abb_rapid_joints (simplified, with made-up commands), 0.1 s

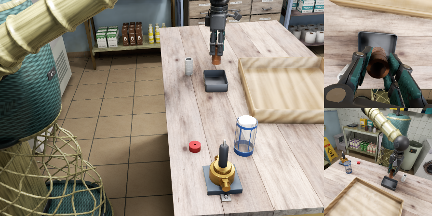R joints 118 -3 58 72 -51 -72 -109, 792 221 1028, 0 0 -100, -18 -98 0, 34. Torso joints 614. Camera 676 -892 1511, -9 82 -57, 100 7 -5
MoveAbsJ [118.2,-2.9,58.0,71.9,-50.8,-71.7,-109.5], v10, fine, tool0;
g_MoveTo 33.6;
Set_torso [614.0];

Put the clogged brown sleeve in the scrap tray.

MoveAbsJ [115.9,-3.1,56.9,72.9,-52.7,-69.2,-108.3], v300, fine, tool0;
g_MoveTo 27.8;
